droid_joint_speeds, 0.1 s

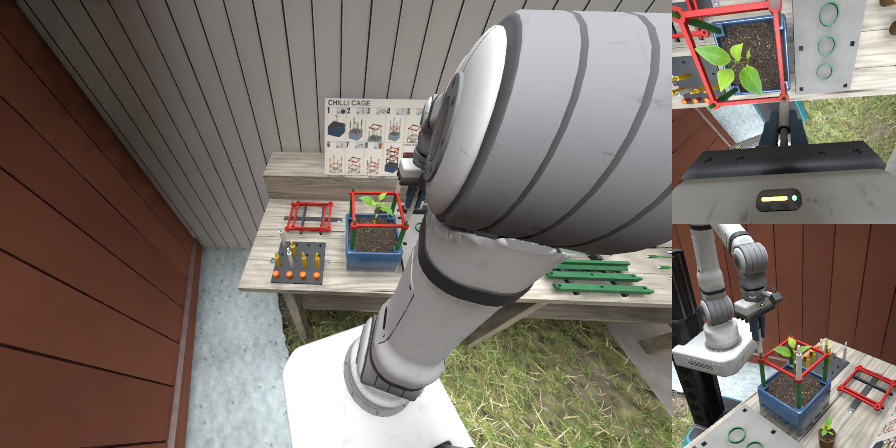R joints 35 -4 119 0 65 -16, 355 -205 330, -1 1 -100, -33 -94 0, 14. Torso joints 465. Base. Head -18 48. Camera -1 126 735, 64 -21 -74, -31 -95 0

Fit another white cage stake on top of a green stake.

[-0.02, 0.02, 0.12, 0.00, -0.15, 0.02, 1.00, 0.000, 0.000, 0.000, 0.00, 0.00, 0.00]
